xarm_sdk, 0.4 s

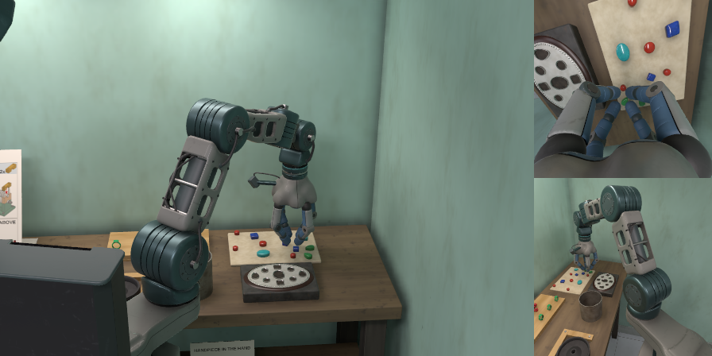R 580 -275 69, 0 0 -100, 71 -71 0, 19, tips 0 -19 158, 19 0 157, 0 19 158, -19 0 157. Base. Camera -1012 -436 951, 90 13 -42, 14 -99 1
arm.set_servo_cartesian([579.6, -274.7, 69.4, -180.0, -0.1, 45.1])
arm.set_gripper_position(99)
arm.move_thumb(0.0, -18.8, 157.7)
arm.move_index(19.0, 0.0, 157.5)
arm.move_middle(0.0, 18.8, 157.6)
arm.move_ring(-19.1, 0.0, 157.4)
base.move(0.0, 0.0, 0.0)

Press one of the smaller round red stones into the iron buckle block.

arm.set_servo_cartesian([579.8, -274.8, 62.0, -180.0, 0.0, 45.0])
arm.move_thumb(0.0, -19.0, 157.8)
arm.move_index(19.0, 0.0, 157.8)
arm.move_middle(0.0, 18.8, 157.8)
arm.move_ring(-19.2, 0.0, 158.1)
base.move(0.1, 0.0, 0.0)
